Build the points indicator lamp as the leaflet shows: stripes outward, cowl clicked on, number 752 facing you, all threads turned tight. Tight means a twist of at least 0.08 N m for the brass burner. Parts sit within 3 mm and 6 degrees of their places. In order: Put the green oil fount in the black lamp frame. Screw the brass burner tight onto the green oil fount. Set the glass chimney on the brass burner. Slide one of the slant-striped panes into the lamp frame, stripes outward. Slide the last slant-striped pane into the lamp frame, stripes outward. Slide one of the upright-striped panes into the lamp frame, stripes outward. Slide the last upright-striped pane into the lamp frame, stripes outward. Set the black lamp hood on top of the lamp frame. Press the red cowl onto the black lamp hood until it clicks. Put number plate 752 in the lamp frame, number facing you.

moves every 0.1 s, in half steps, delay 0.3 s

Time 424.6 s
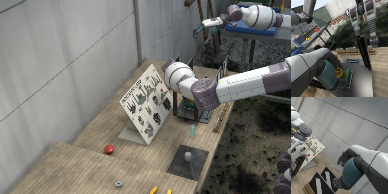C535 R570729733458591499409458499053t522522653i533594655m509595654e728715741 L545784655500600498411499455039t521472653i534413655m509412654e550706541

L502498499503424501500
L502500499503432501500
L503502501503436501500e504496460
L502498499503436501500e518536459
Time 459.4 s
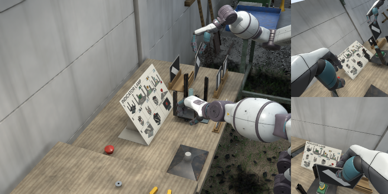C535 R558718671479591465409495541000t521547653i534565655m509568654e675735727 L529729542472591532560542431037t522471653i534413655m509413655e626653423

R517516439
R510510469
R506504490500498500500
hold
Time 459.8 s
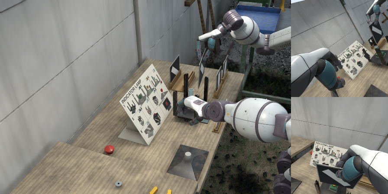C535 R562719651479591465409495541000t521547653i534565655m509568654e668740720 L529729542472591532560542432037t522471653i534413655m509413655e626653423

hold
hold
hold
R497500499499506498500
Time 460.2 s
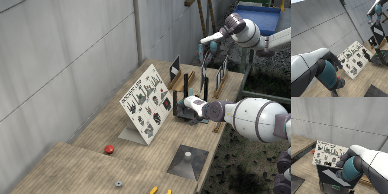C535 R563720649479591465409495541000t521547653i534565655m509568654e668740720 L529729542472591532559542432037t522471653i534413655m509413655e627653423

R496504500497514499500
R496508500497518499500
R497514499499516498500
R499526498e507508496
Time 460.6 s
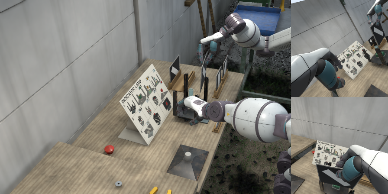C535 R562720649479591465410495543000t521547653i534565655m509568654e667741719 L529729542472591532559542432037t522471653i534413655m509413655e627653423

R500544500e523512500
R501564502e540522497
R501576502e547528493
R500582500t505522491i496487494e550528491
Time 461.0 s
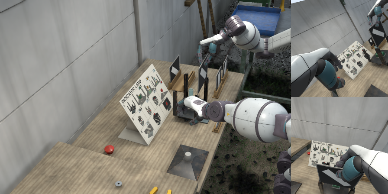C535 R562725648476591466414497551000t521547653i534565655m509568654e669743718 L529729542472591532560542432037t522471653i534413655m509413655e627653423

R500584500e549526489
R500584500e549526489
R500582500500502500500e547524489
R500580500e542522489
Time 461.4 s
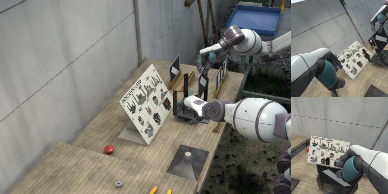C535 R562740649477591466414497551000t521548653i534565655m509568654e679749716 L529729542472591532559542432037t522471653i534413655m509413655e627653423

R500574500
R500562500
R498540501
R498518501
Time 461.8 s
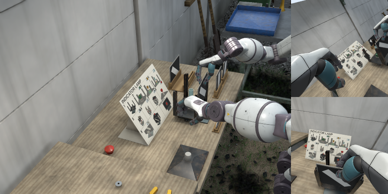C535 R562757649477591466414497551000t521547653i533565655m509567654e687753714 L529729542472591532559542432037t522471653i534413655m509413655e627653423

hold
hold
hold
R498500501t503512496i499493497m500496498
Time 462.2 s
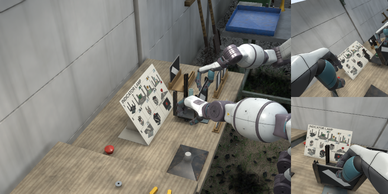C535 R562764648476591466414497551000t521547653i533564654m509567654e690755713 L529729542472591532559542432037t522471653i534413655m509413655e627653423

Rt500501500i500500501m500499500
Rt500499500i500501500m500501500
hold
Rt500500499i500501499m500501499
Rt500500499i500502500m500502500
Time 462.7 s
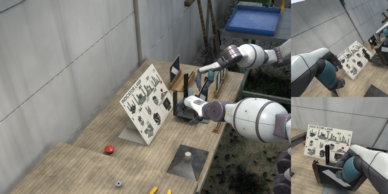C535 R562764649476591466414497551001t521545653i533565655m509568654e690755713 L529729542472591532559542432037t522471653i534413655m509413655e626653423

Rt500497500i500504500m500504500
Rt500497500
hold
Rt501499500i500504500m500501500
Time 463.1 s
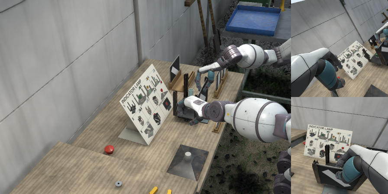C535 R562765649476591466414497552005t521543653i533567655m509570654e690755712 L529729542472591532559542432037t522471653i534413655m509413655e626653423

Rt501498500i500506500m500503500
Ri500506500m500504500
hold
hold
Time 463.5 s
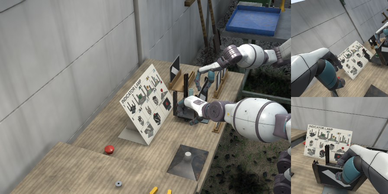C535 R562765649476591466414497552011t521541653i533572654m509573654e690755713 L529729542472591532559542432037t522471653i534413655m509413655e626653423

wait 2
R500490500
R501478502
R501456506t500499500i500501500m500501500
R502434515503500501500
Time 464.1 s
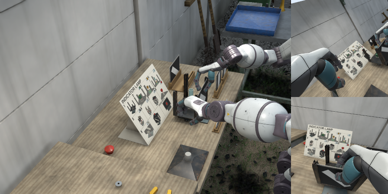C535 R562764649476591466414497552016t522540653i533576655m509576654e689755713 L529729542472591532559542432037t522471653i534413655m509413655e626653423

R492428537511498503500i500501500e473462532
R478442569523498507500e481452543
R468460591531500510500t500499500i500501500m500501500e491450545
R465470597535500507500
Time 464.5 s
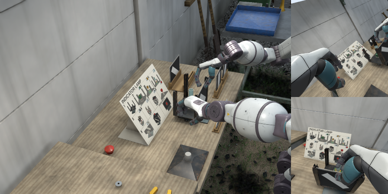C535 R562754651476591468414495551018t521539653i533577655m509577654e685751716 L529729542472591532559542432037t522471653i534413655m509413655e627653423

R462474601534500506500t500498500i500502500m500502500
R462480601533502501500
R462490601531504498500
R462498601531506493500
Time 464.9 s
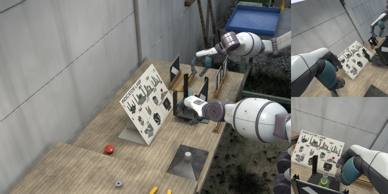C535 R555746670471595488415480548019t521538653i533578655m509578654e684741724 L529729542472591532559542432037t522471653i534413655m509413655e627653423

R461510604530506487500t500499500i500501500m500501500e476464519
R460518602529506483500e468464517
R459526601526504478500t500498500i500501500
R458532599524504474500
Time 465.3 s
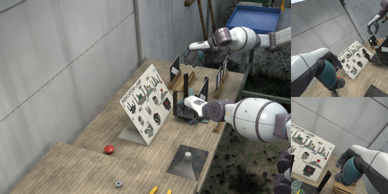C535 R547744692474596510415472545022t521537653i533579655m509579654e680734729 L529729542472591532560542432037t522471653i534413655m509413655e627653423

R457530600523504472500i500501500m500501500
R458532599523504472500
R460534598521502473500
R459536596520500472500e449470495
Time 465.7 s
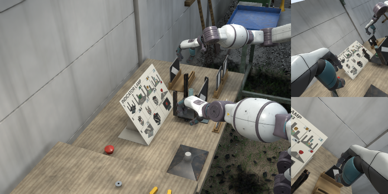C535 R540750714491596528412479543025t521535653i533580655m509580654e671728730 L529729542472591532559542432037t522471653i534413655m509413655e627653423

R465532586518498475500e450470494
R470524567514498480500
R482518541509498488500
R491508517
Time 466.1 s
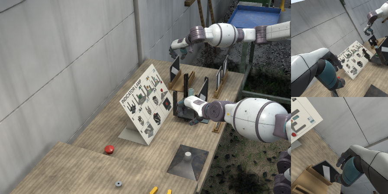C535 R532757735511590542410491542026t521535653i533581655m509581654e660722729 L529729542472591532560542432037t522471653i534413655m509413655e627653423

R498502501503500501500
hold
hold
R497520502
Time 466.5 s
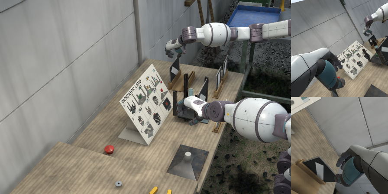C535 R529760742517587546409496541026t521535653i533581655m509581654e657721728 L529729542472591532560542432037t522471653i534413655m509413655e626653423

R494538506t501506499i500497499m500498499
R494556506t500500501i500499500m500500501
R494558506t501504500i500498500m500499500
R498552504t501511497i499494498m500495498
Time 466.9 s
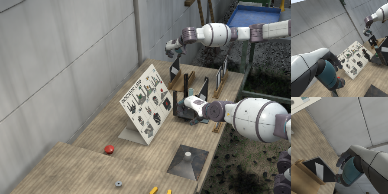C535 R529762742517587547409496541025t521535653i533581655m509581654e657722727 L529729542472591532559542432037t522471653i534413655m509413655e627653423

R498540501t500499500i500501500m500499500
R500522500i501502501m500501501
hold
hold
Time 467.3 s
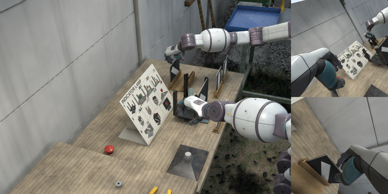C535 R528773744517587547409496541013t522543652i533576653m509578653e657726725 L529729542472591532560542432037t522471653i534413655m509413655e626653423

Rt500501500i500498500m500498500
Rt500505500i500494500m500495500
Ri500494500
Ri500494500m500495500
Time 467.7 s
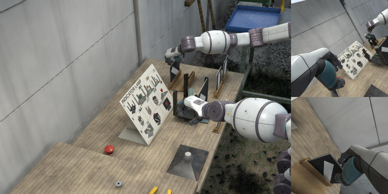C535 R528774743517587547409496541023t521536653i534580655m509580654e657726725 L529729542472591532559542432037t522471653i534413655m509413655e627653423

Rt500504500i500494500m500495500
Ri500494500m500495500
Rt500504500i500493499m500495500
Rt500504500i499494499m500495500
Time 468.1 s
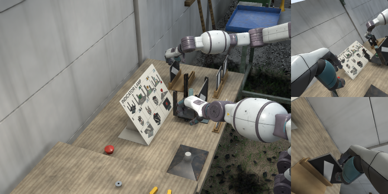C535 R528775743517587547409496541012t521541653i534573655m509574655e657726725 L529729542472591532559542432037t522471653i534413655m509413655e626653423

Rt500504500m500495500
Rt500503499i499498499m500499499
Rt501512496i499495498m499496497
Rt502520492i498491496m499492495
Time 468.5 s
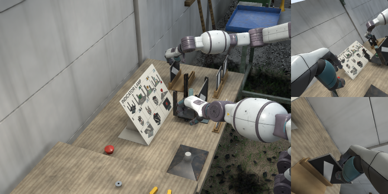C535 R528774743517587547409496541002t522545653i534566655m509568655e657726725 L529729542472591532559542432037t522471653i534413655m509413655e627653423

Rt502521492i497489496m499490495
Rt502521492i497488495
Rm499490495
hold
R500500500
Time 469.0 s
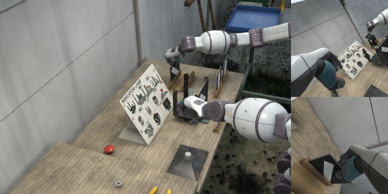C535 R528775744517587547409496541000t521547652i533566654m509567654e657726725 L529729542472591532559542432037t522471653i534413655m509413655e626653423

R500496500
R500480500e497488506
R500458500e495480512
R501436497500498500500e497474515
R502426487500490500500e504474519
R502418468500468500500e524470530
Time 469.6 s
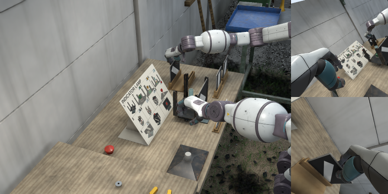C535 R528771744516587547409495541000t521547652i533565654m509567654e657724726 L529729542472591532559542432037t522471653i534413655m509413655e627653423

R506422448500446500500e545466541
R510432434500430500500
R511438428500424500500
R509442429497420499500
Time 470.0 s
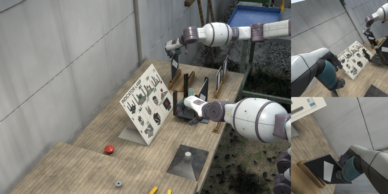C535 R528755738507586550402495521000t521547652i533565654m509567654e661718732 L529729542472591532559542432037t522471653i534413655m509413655e626653423

R509442429497420499500
R509438432497420499500
R508438435497422499500
R507434438497422499500
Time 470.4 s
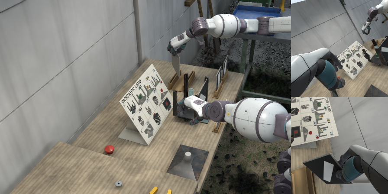C535 R529743723480586547406496467000t521547652i533565654m509567654e672711739 L529729542472591532559542432037t522471653i534413655m509413655e627653423

R507434438497420499500
R508430439497420499500
R507430440496420498500
R505438441496420498500e442482485
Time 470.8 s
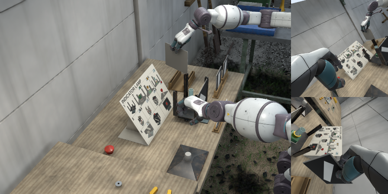C535 R530730709459586530437497422000t521547652i533565654m509567654e673702743 L529729542472591532559542432037t522471653i534413655m509413655e627653423

R503450438497420499500e428486477
R503466438497422499500e419492469
R499480436499422498500e408494459
R496492435499420498500e401492449
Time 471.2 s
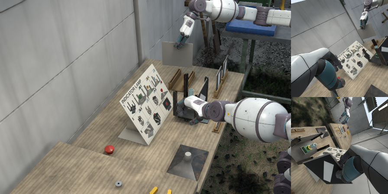C535 R531718696450586502488496401000t521547652i533565654m509567654e663699740 L529729542472591532559542432037t522471653i534413655m509413655e626653423

R495500433501420497500e397488443
R494508431501420497500e395486436
R493514430501422497500e396484429
R493518432501426497500e404470431
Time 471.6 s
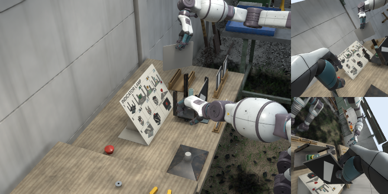C535 R531715682456586475543495410000t521547652i533565654m509567654e644698731 L529729542472591532560542431037t522471653i534413655m509413655e627653423

R493518437501432497500e417448442
R496518449502446499500e434442455
R497514463502460499500e454454465
R499506482502478499500e474472480
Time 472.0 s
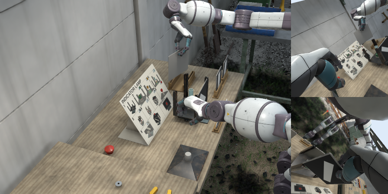C535 R531718668475586456582495443000t521547652i533565654m509567654e626692719 L529729542472591532560542432037t522471653i534413655m509413655e627653423

hold
R501500502m499491496
hold
R500500500
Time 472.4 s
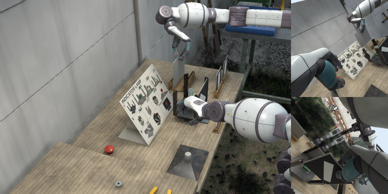C535 R531721662485587453591494460000t521547652i533565654m509567654e619686714 L529729542472591532560542432037t522471653i534413655m509413655e626653423

R501512497501500497500
R503524498502500496500e500496500
R503540498e503494505
R503548501e505502504
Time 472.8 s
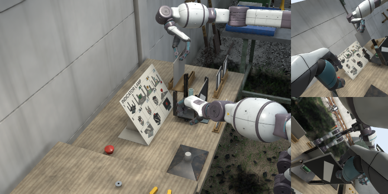C535 R531721663485587453591494460000t521547652i533565654m508567654e619686714 L529729542472591532559542432037t522471653i534413655m509413655e627653423

R501566502e503524498
R498576501e501534495
R498582501e502536492
R500580500e502536492
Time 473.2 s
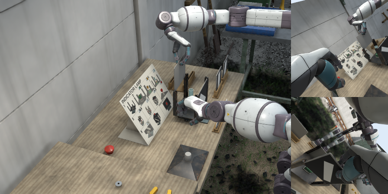C535 R531731662486588454591493460000t521547652i533565654m508567654e620687714 L529729542472591532559542432037t522471653i534413655m509413655e627653423

R500576500e501532490
R501582502e500534488
R500578500500502500500e499532487
R498570501e499528487
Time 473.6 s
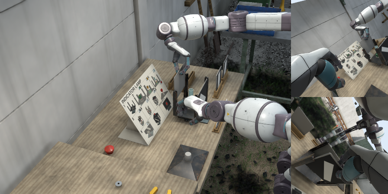C535 R531748662486588454591493460000t521547652i533565654m508566654e620695712 L529729542472591532559542432037t522471653i534413655m509413655e626653423

R498558501e497524488
R498540501e498516492
R498518501e498506497
hold
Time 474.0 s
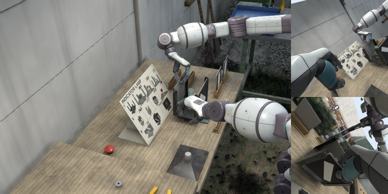C535 R531763662487587453591492459000t521547652i533565654m508567654e620701709 L529729542472591532560542432037t522471653i534413655m509413655e626653423

hold
hold
hold
hold
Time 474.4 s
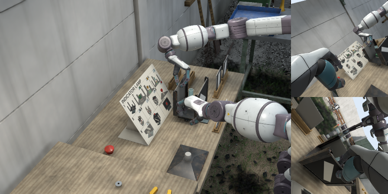C535 R531765662486587454591493459000t521548652i533566654m508567654e620702709 L529729542472591532559542432037t522471653i534413655m509413655e627653423

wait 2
R498502501500500500500t501517494i498490496m500492496
Rt500507498i499496499m500497499
Rt500499500i500501500m499500500
Rm499501500
R498500501t500499500
R498500501i500501500m500501500
Rt500498500i500502500m500502500
Rt500496499i500504499m500504499
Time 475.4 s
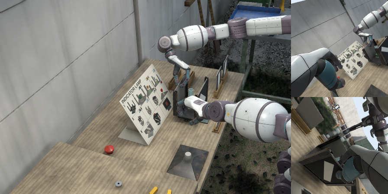C535 R531765662486587453591493459002t521546653i534567655m508569655e620702709 L529729542472591532559542432037t522471653i534413655m509413655e626653423

Rt500497500
Rt500499500i500503500
Rt501499501i500504501m501503501
Rt501498501i500504501m501503501
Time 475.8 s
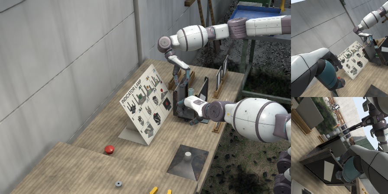C535 R531765662486587454591493459007t521543652i534570654m508572654e620702709 L529729542472591532559542432037t522471653i534413655m509413655e627653423

R500498500
Rt500498500i500502500
R500498500t500499500
R501482502t500498500i500501500m500501500
